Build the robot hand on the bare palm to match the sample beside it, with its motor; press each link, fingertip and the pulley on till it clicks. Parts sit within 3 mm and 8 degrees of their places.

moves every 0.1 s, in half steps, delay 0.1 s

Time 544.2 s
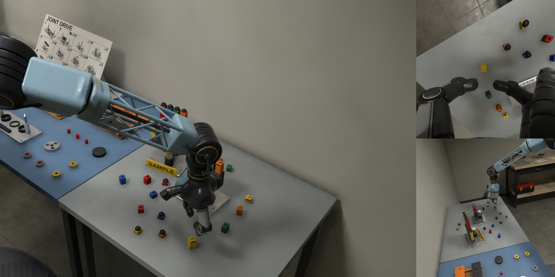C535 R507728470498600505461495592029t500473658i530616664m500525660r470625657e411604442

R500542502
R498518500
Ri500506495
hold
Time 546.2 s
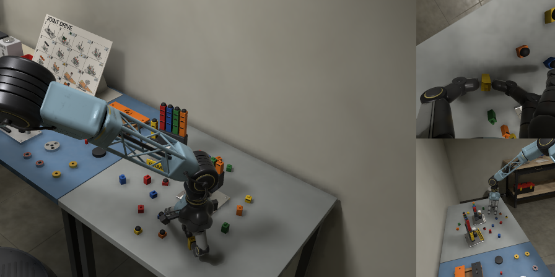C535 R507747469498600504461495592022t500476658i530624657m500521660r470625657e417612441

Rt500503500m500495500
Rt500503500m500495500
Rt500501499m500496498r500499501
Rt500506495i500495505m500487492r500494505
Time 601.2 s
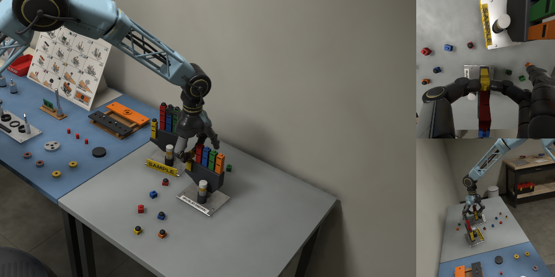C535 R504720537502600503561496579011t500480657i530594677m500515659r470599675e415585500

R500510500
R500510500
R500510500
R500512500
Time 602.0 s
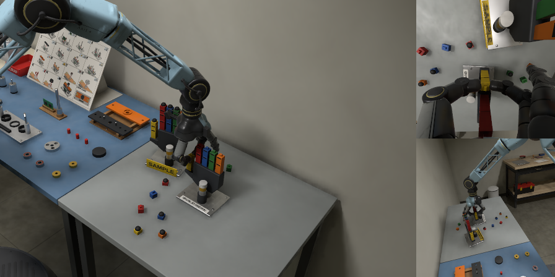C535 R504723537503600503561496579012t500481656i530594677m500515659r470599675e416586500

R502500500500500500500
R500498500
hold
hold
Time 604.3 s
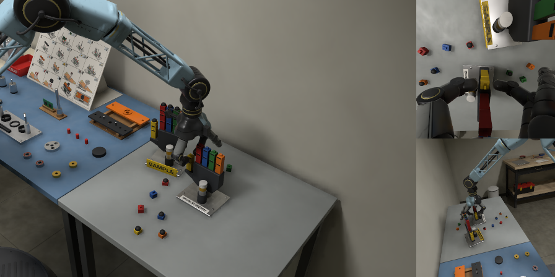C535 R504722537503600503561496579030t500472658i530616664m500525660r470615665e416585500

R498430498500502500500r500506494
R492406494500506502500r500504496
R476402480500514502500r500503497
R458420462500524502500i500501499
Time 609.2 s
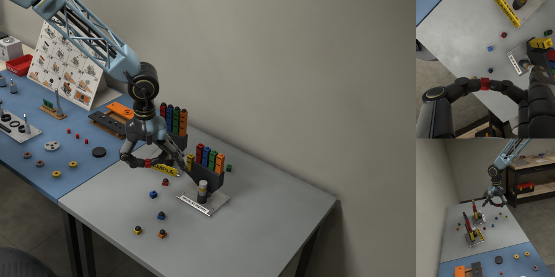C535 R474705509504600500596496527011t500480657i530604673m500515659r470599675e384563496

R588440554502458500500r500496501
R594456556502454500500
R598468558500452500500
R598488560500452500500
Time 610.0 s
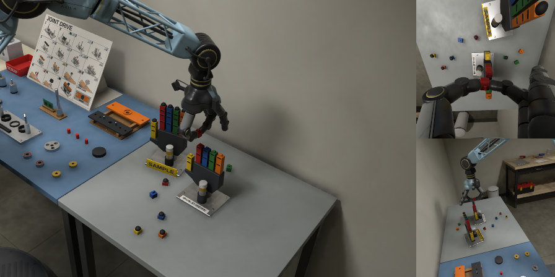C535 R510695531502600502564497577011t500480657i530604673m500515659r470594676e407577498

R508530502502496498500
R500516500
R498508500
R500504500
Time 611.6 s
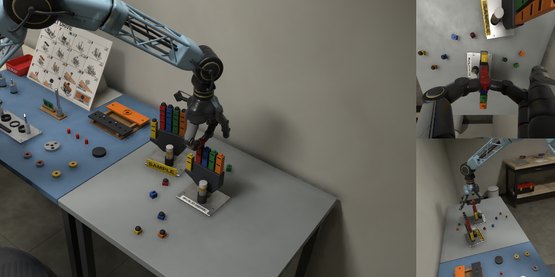C535 R511704532502600503561496579011t500480657i530604673m500515659r470594676e412582497

R500514500
R500518500
R500522500
R500524500
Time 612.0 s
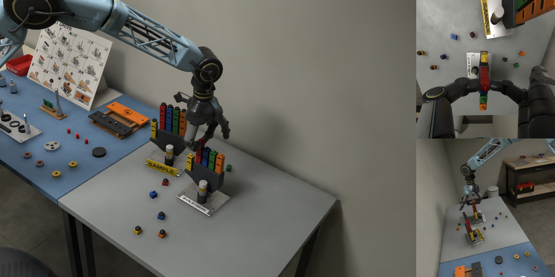C535 R511704532503600503561496579011t500480656i530604673m500515659r470594676e413583497

R500500500
hold
R500502500
hold
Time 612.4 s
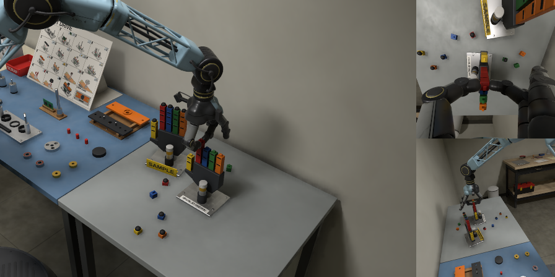C535 R511704532502600503561496579011t500480657i530604673m500515659r470594676e412583497

hold
hold
R500498500
R500496500
R500496500
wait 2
R500496500t500507497i500502499m500488494
R500494500t500500499i500501500m500499500
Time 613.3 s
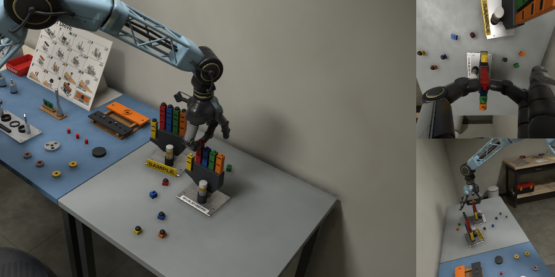C535 R511704532502600503561496579011t500480657i530604673m500515660r470594676e412582497

Rt500499500m500500499
Rm500500499
Rt500500499m500500499
Rt500499499i500502499m500501499r500502499
Rt500495499i500504497m500505499r500506498
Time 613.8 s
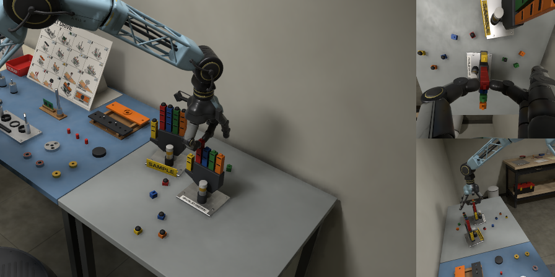C535 R511703532502600503561496579016t500478658i530604673m500517660r470594676e412582497

Rt500492501i500512492m500509500r500518491
Rt500494500i500513490m500508500r500520489
Rt500498501i500515489m500504501r500518488
R498494498t500501500i500510491m500501500r500514490
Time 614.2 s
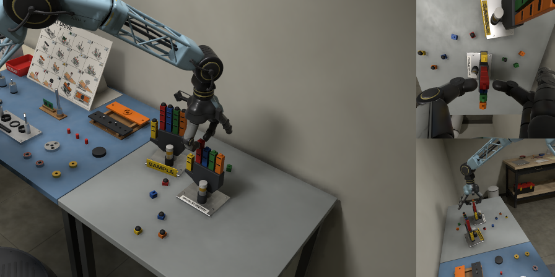C535 R511703532502600503561496579030t500471657i530615665m500525660r470612667e412582497

R498478498500498500500i500507494r500510492
R492464490500490500500
R476456474500476500500i500503498
R458464454500460500500
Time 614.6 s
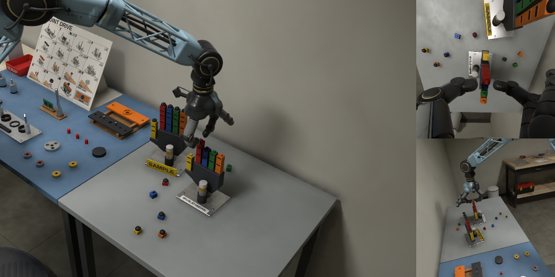C535 R510698530502600503557496582029t500473657i530624658m500525660r470623658e410580496

R444480438498448500500r500501499
R438502430498440502500
R436518428500438502500
R436532428500438502500
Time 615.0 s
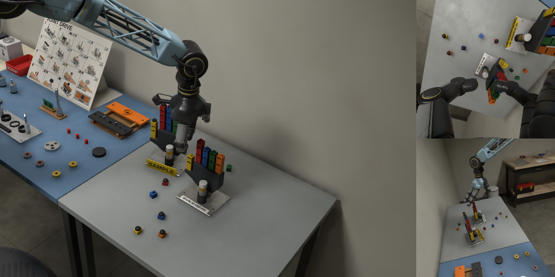C535 R498695517501600503520497598029t500473658i530625657m500525660r470624657e400574488

R438548432498440502500
R442560436498442500500
R444572438500446500500
R446580438500448500500
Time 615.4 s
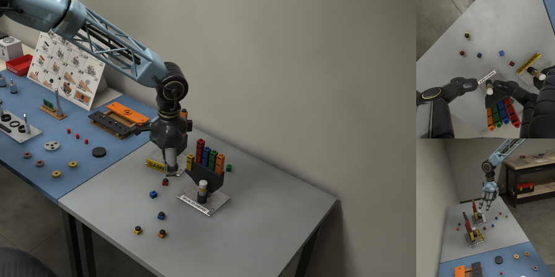C535 R485706503500600503476497597029t500473658i530625657m500525660r470624657e394572477

R448588442500450500500
R450592446500452500500
R450596448498454500500e518534444
R456594452498458500500e522536448
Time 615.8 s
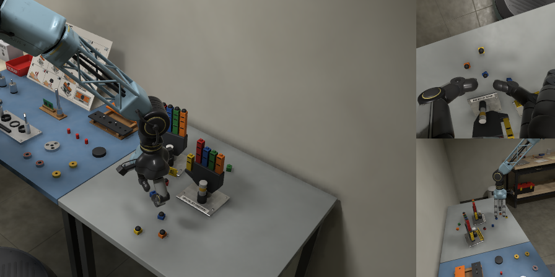C535 R474725490499600503442497581029t500473658i530625657m500525660r470625657e395576466

R462586458500464500500
R472570470500474500500
R482548484500486500500
R492526494
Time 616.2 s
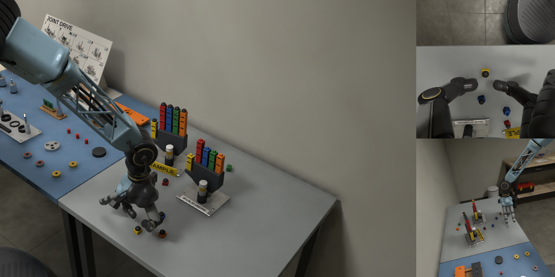C535 R467743483498600502424497565029t500473658i530625657m500525660r470625657e400583456

R498510496
R500502500498500500500
hold
hold
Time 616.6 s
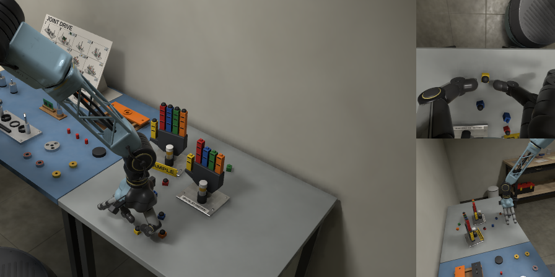C535 R466745482498600502423497564029t500473658i530625657m500525660r470625657e402585456

hold
R502506500
R502514502
R500524502
R500530502
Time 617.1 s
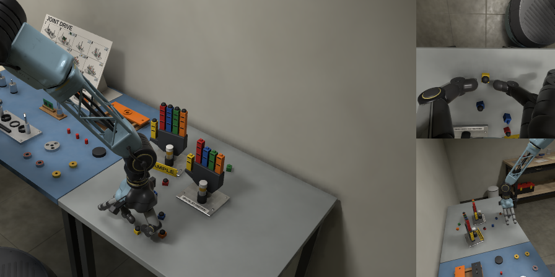C535 R467746482498600502423497564029t500473658i530625657m500525660r470625657e403586456

R500526500
R500516500500500498500t500502500m500498500
R500508500t500505500m500495500
hold
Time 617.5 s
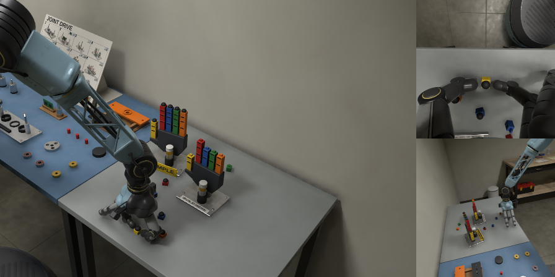C535 R467751482498600502423497564028t500473658i530625657m500525660r470625657e406588456

R500502500t500504500m500495500
Rt500503500m500495500
Rt500503500m500495500
Rt500503500m500495500
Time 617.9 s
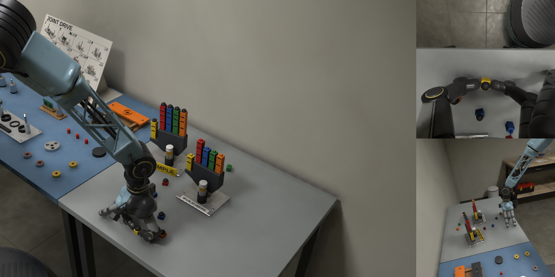C535 R467752482498600502423498564018t500478658i530625657m500519660r470625657e406589456

Rt500501499m500496498
Rt500506496i500497503m500488493r500495504
R500498500t500511493i500493506m500480487r500493506
R500482500t500513492i500491508m500478486r500493506
R500458500t500514493i500492506m500478487r500492506
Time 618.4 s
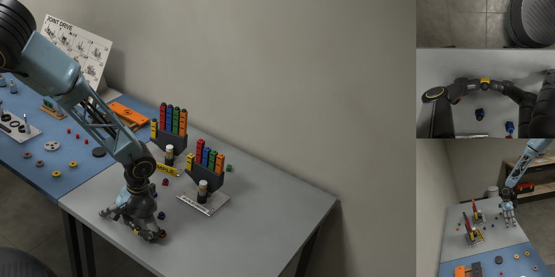C535 R467752482498600502423498564012t500479657i530622659m500515659r470621660e406589456

R502422502500502500500i500492506r500492506
R506394508500506500500i500493505r500492506
R514382522502518502500i500497502r500492505
R526386538502530502500r500492505
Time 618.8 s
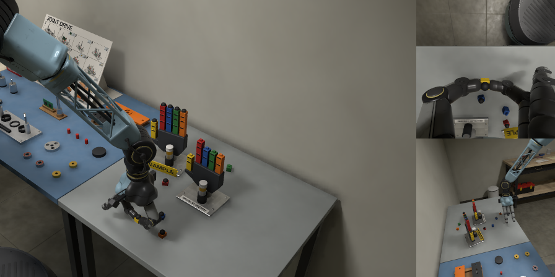C535 R467737483499600501425498566012t500480657i530609670m500515659r470612667e397580458

R542406558500546502500r500492505
R550426572500558502500r500492504
R556444580502562502500
R556456582502564500500
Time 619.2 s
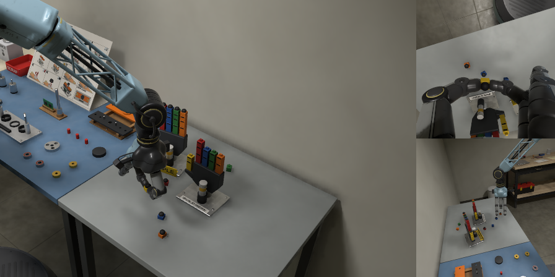C535 R475716494499600502449498586012t500480657i530605672m500515659r470602673e392572468

R556466584500566500500r500496502
R558474586500568500500
R558482586500568500500
R558488584500566500500
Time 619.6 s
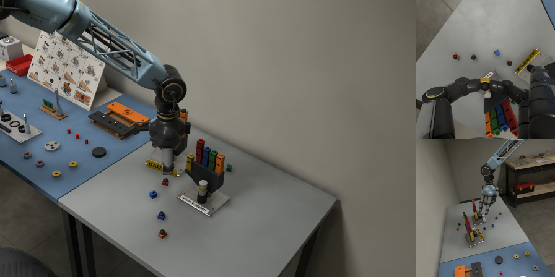C535 R487708512500600503496497600012t500480657i530605672m500515659r470597676e398573482

R558498584502566500500
R556508580502566498500
R546524568500554498500e542530548
R534538552500540498500
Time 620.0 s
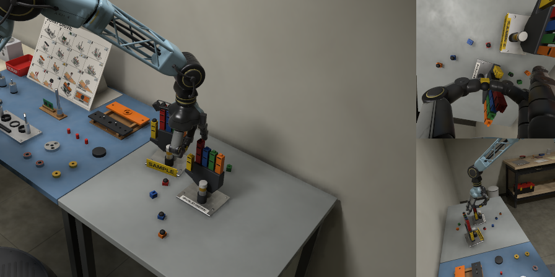C535 R500708530501600503544497590012t500480657i530605672m500515659r470596676e407578495

R518540526500522498500
R506532508
R500518500
R500510498
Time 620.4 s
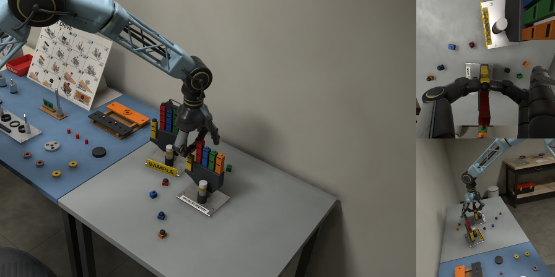C535 R504715537502600502561497579012t500480657i530605672m500515659r470596676e413583501

hold
hold
hold
hold
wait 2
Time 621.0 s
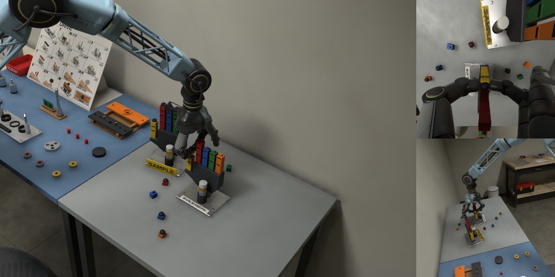C535 R504716537502600502560497580012t500480657i530605672m500515659r470596676e414583501

R500502500502502498500
R500506500
R500510498
R500512500
R500512500
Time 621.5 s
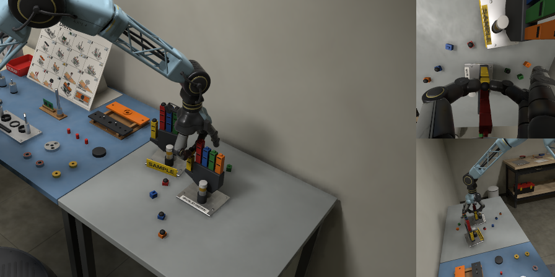C535 R505718537503600503561495579012t500480657i530605672m500515659r470596676e414583500

R500512500
R500516500
R500520500
R500522500
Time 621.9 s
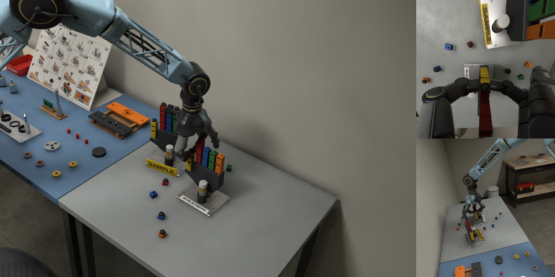C535 R505719537504600503561495579012t500480656i530605672m500515659r470596676e414584500

R500524500
R500500500
hold
R500502500
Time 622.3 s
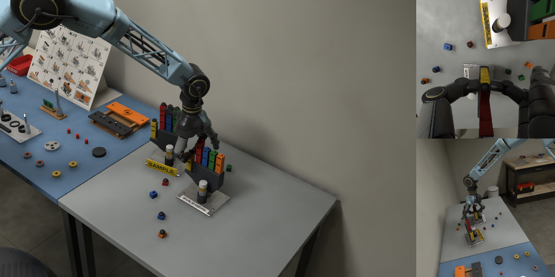C535 R505720537503600503561495579012t500480656i530605672m500515658r470596676e415584501

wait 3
R500498500
R500496500
hold
R500496500
hold
hold
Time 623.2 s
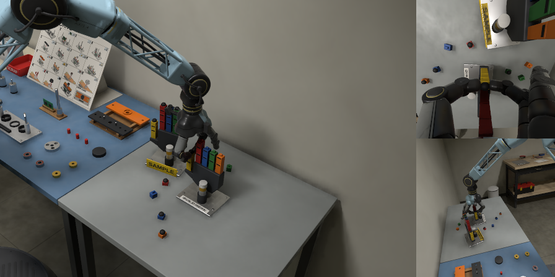C535 R505719537503600503561495579011t500480657i530605672m500515659r470596676e414584500

Rt500507496i500501499m500488494
R498494500t500500499i500501500m500499500
Rt500499500i500501500m500501500
hold
Rt500499500
Ri500501499m500500499r500502499
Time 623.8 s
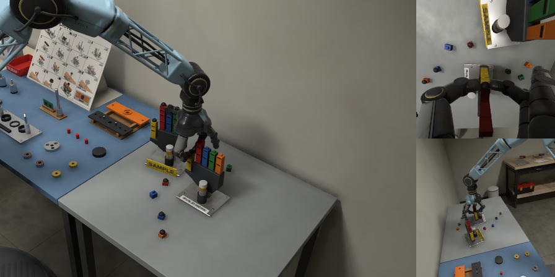C535 R504719537503600503561495579016t500478657i530605672m500517660r470596676e414584500

Rt500495500i500503498m500504499r500504498
Rt500492501i500512492m500508499r500516491
Rt500494501i500511492m500508500r500517490
Rt500498501i500516488m500504501r500516490
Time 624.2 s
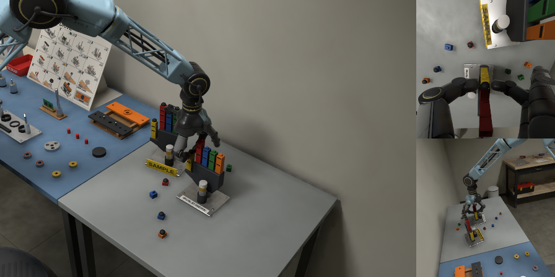C535 R504719537503600503561495579025t500474657i530608670m500522659r470605672e414584501

R500498498r500515489
R500482498t500498500i500509493m500502501r500511491
R500464498500498500500t500498500i500505496r500508493
R496444492500490500500i500505496
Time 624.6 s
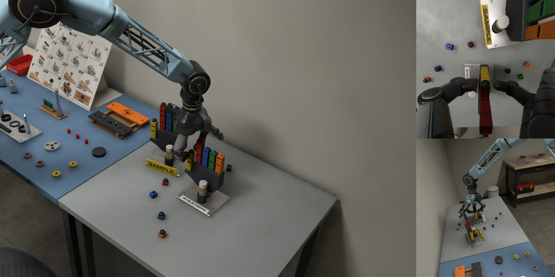C535 R504716537503600503561495579030t500472658i530620661m500525660r470622660e413583500

R490438482498478498500
R482464466498460496500m500501500
R474500456498444496500
R472530452498436496500
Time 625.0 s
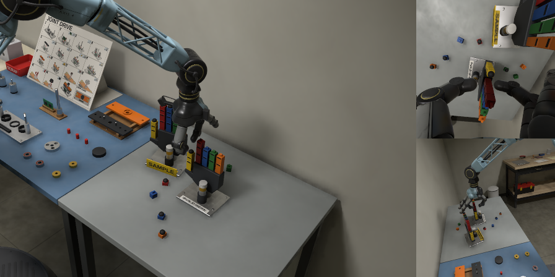C535 R502707532505600503542495591033t500471658i530624657m500527660r470624657e407578497

R472540458498434494500
R472546468498432494500
R472550476500432494500
R472552488502432494500
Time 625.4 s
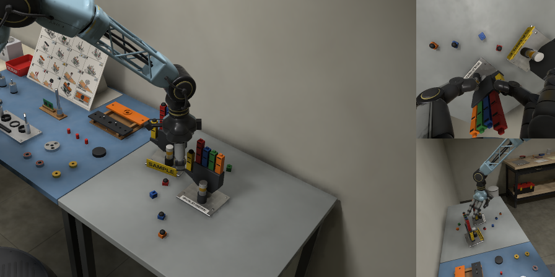C535 R496716524507600505492496600033t500470658i530624657m500527660r470624657e405578487

R472552502502432494500
R474552516502432494500
R474554528504432494500
R476554538504432494500
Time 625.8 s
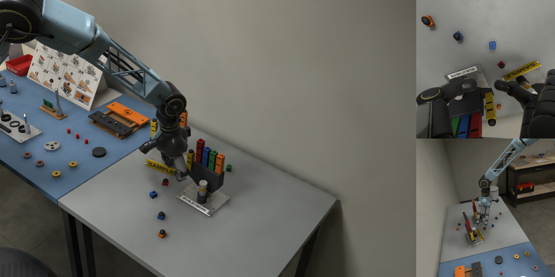C535 R490727525508599510444496583033t500470658i530624657m500527660r470624657e408582477

R476554544504434496500
R478552548506440496500e540552466
R482550542506448498500e538552472
R488542528504466498500e530540484
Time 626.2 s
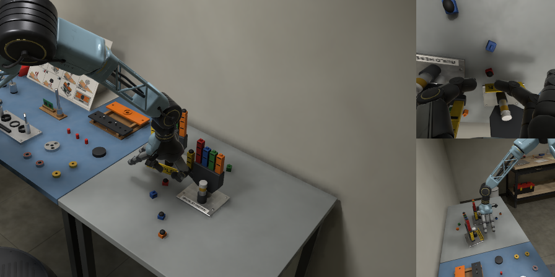C535 R485739534504599516412496548033t500470658i530624657m500527660r470624657e416591470

R494532518502484498500e520526494
R496516506500494500500
hold
hold
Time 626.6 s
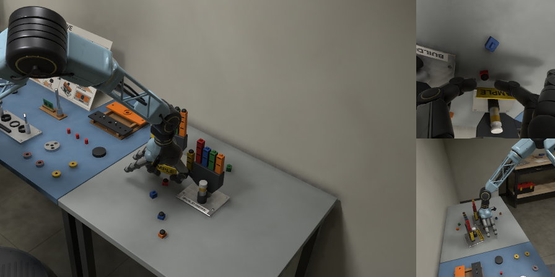C535 R484745538502598517407496536033t500470658i530624657m500527660r470624657e421598468

hold
R500500500
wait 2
R502506500
R502514500
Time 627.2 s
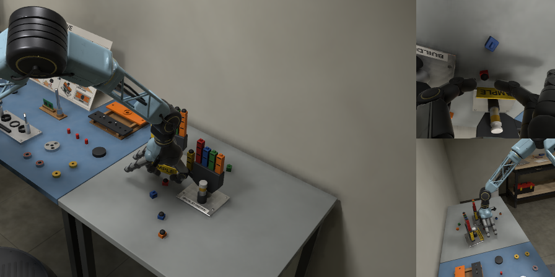C535 R484745538502598517407496536033t500470658i530624657m500527660r470624657e421598468

R502524500
R502530500
R500526500
R500518500t500502500m500498500
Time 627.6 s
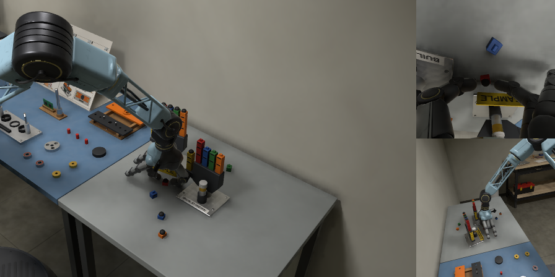C535 R484750538502598518407495536033t500470658i530624657m500527660r470624657e423601469

Rt500506500m500495500
R500504500m500495500
Rm500495500
Rt500503500m500495500
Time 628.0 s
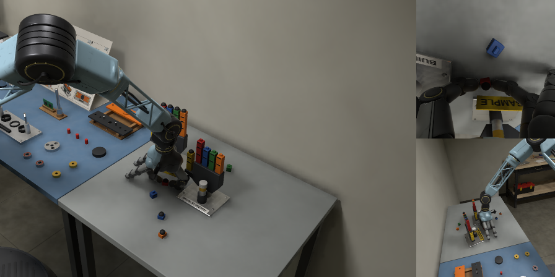C535 R484752538502598517407496536025t500475658i530624657m500523660r470624657e424602469

Rm500495500
Rt500503500m500495500
Rt500503500m500498500
Rt500504498i500498502m500492496r500498502
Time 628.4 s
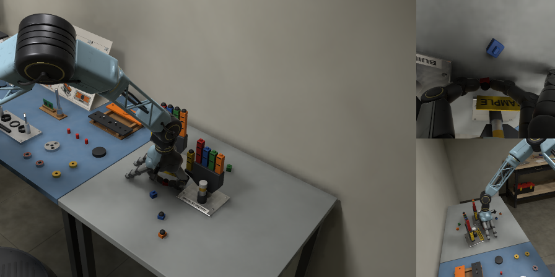C535 R484752538502598517407496536018t500477658i530624657m500519661r470624657e424602469

R500498500t500509495i500494505m500483490r500494505
R500486500t500513492i500493506m500476485r500493506
R500468496i500492506m500478487r500492506
R506440482500504500500t500514493i500492506m500477487r500492506
